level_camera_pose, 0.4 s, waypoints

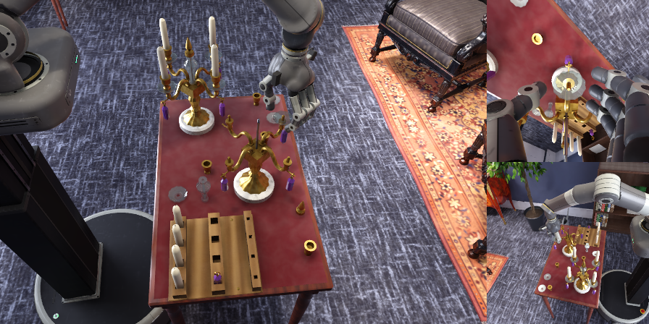R 123 677 725, -3 100 -4, 72 0 -70, 67, tips 0 -46 176, 30 44 178, 0 45 178, -30 44 178. Base. Camera 917, 2 78 63, 100 -2 0
R531669431497600496572500430067t500500500i500500500m500500500r500500500 B500500500

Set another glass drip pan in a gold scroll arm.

R521663422497600497561499421068r500502500
